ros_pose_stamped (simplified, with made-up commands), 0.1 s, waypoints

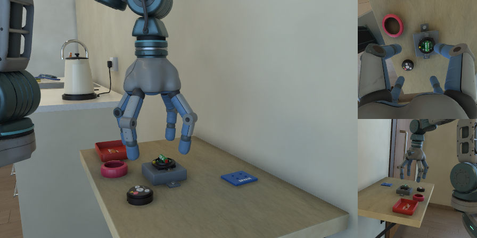R 426 -192 92, 0 -1 -100, 42 -91 1, 107, tips 0 -62 157, 64 0 158, 0 64 158, -66 0 158. Base. Camera 127 -651 250, 60 77 -21, 79 -62 0
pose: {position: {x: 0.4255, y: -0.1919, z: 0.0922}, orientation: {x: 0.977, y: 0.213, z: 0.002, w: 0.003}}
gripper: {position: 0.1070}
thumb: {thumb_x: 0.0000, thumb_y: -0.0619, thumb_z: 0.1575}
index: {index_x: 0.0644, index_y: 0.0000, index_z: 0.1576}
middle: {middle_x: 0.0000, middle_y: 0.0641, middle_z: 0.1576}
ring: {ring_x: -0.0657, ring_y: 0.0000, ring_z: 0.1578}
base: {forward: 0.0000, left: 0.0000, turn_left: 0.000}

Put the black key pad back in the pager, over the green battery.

pose: {position: {x: 0.4022, y: -0.2054, z: 0.0822}, orientation: {x: 0.897, y: 0.442, z: -0.003, w: 0.001}}
gripper: {position: 0.0712}
thumb: {thumb_x: 0.0000, thumb_y: -0.0425, thumb_z: 0.1575}
index: {index_x: 0.0455, index_y: 0.0000, index_z: 0.1576}
middle: {middle_x: 0.0000, middle_y: 0.0449, middle_z: 0.1577}
ring: {ring_x: -0.0473, ring_y: 0.0000, ring_z: 0.1578}
base: {forward: -0.0001, left: 0.0000, turn_left: -0.001}
